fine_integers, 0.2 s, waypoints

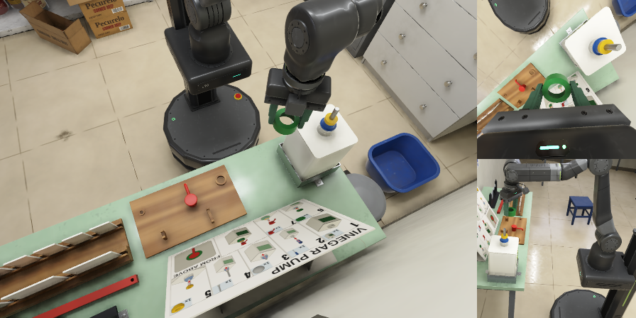R 584 -23 1061, 1 -1 -100, 56 83 0, 53. Camera 829 -269 1546, -38 21 -90, 42 91 4
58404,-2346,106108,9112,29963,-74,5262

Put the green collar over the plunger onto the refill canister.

58696,987,108029,6738,30601,69,4263
